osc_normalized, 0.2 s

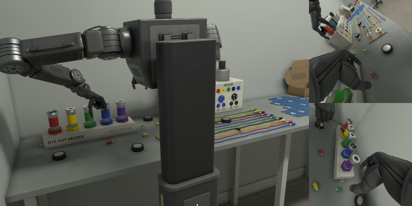R 417 -36 250, 1 0 -100, 63 77 1, 35, tips 12 7 105, 12 72 105, 5 36 62, -8 34 55, -17 33 50. L 309 222 178, 0 0 -100, -20 98 0, 34, tips 13 -7 104, 13 -71 106, 5 -37 62, -8 -34 56, -18 -33 50. Base. Camera -825 452 528, 88 -40 -27, -43 -90 -4

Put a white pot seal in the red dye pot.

[-0.034, -0.113, 0.009, 0.000, 0.001, -0.017, 0.13, 0.000, 0.000, 0.000, 0.000, 0.000, 0.000, 0.000, 0.000, 0.000, 0.000, 0.000, 0.000, 0.000, 0.000, 0.000, -0.065, -0.189, -0.061, 0.003, -0.001, -0.224, 0.16, 0.000, 0.000, 0.000, 0.000, 0.000, 0.000, 0.000, 0.000, 0.000, 0.000, 0.000, 0.000, 0.000, 0.000, 0.000, 0.000, 0.000, 0.000]
